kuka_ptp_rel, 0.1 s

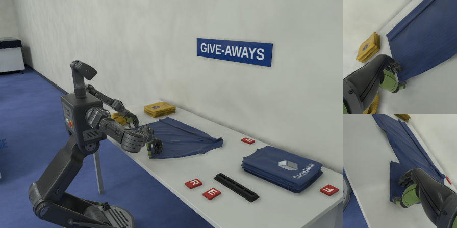R joints 52 86 -76 139 50 -43 32, 338 -245 17, 2 0 -100, 84 55 1, 40, tips 15 19 125, 21 74 126, 4 74 125, -13 75 121, -28 77 109. L joints 86 62 -107 128 36 -66 84, 439 221 19, 3 -1 -100, -100 -4 -3, 33, tips 15 -23 125, 21 -71 125, 4 -71 125, -13 -71 122, -28 -73 110. Torso joints 349. Base. Camera -413 -1606 828, 52 79 -34, 83 -56 -3

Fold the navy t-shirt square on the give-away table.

R: GRIP(39.7)
